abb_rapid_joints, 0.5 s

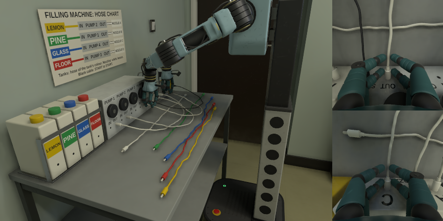R joints 64 27 -87 68 72 -74 -50, 528 -159 58, -2 0 -100, -4 100 0, 7, tips 19 -13 130, 19 11 130, -19 15 131, -19 -15 131. L joints 62 20 -87 69 64 -73 -38, 527 92 57, 7 0 -100, 1 100 0, 7, tips 19 13 130, 19 -10 130, -19 -14 131, -19 15 131. Torso joints 802. Base. Camera -59 1178 501, 38 -85 -37, -92 -40 -5
T_ROB_R: MoveAbsJ [63.6,27.0,-86.9,67.6,71.9,-73.7,-49.7], vmax, fine, tool0;
T_ROB_R: g_MoveTo 7.1;
T_ROB_R: Set_thumb [18.9,-12.7,130.4];
T_ROB_R: Set_index [18.6,10.6,130.1];
T_ROB_R: Set_middle [-18.6,14.7,130.6];
T_ROB_R: Set_ring [-18.6,-15.0,130.7];
T_ROB_L: MoveAbsJ [62.3,19.7,-86.9,68.7,64.3,-72.5,-38.5], vmax, fine, tool0;
T_ROB_L: g_MoveTo 7.1;
T_ROB_L: Set_thumb [19.0,12.8,130.2];
T_ROB_L: Set_index [18.6,-10.4,129.8];
T_ROB_L: Set_middle [-18.6,-14.5,130.8];
T_ROB_L: Set_ring [-18.6,15.3,130.6];
Set_torso [802.1];
Set_base [0.0,0.0,0.0];

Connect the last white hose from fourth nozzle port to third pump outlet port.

T_ROB_R: MoveAbsJ [64.8,31.6,-86.4,77.1,71.7,-76.4,-45.4], vmax, fine, tool0;
T_ROB_R: g_MoveTo 21.6;
T_ROB_R: Set_thumb [18.9,-19.7,131.4];
T_ROB_R: Set_index [18.6,18.8,130.9];
T_ROB_R: Set_middle [-18.6,19.2,131.1];
T_ROB_R: Set_ring [-18.6,-18.9,131.0];
T_ROB_L: MoveAbsJ [64.9,23.9,-88.3,77.6,65.4,-74.7,-34.0], vmax, fine, tool0;
T_ROB_L: g_MoveTo 21.5;
T_ROB_L: Set_thumb [18.3,18.5,131.1];
T_ROB_L: Set_index [18.6,-19.0,130.6];
T_ROB_L: Set_middle [-18.6,-19.2,131.2];
T_ROB_L: Set_ring [-18.6,19.4,131.0];
Set_torso [801.2];
Set_base [-0.3,0.0,0.0];
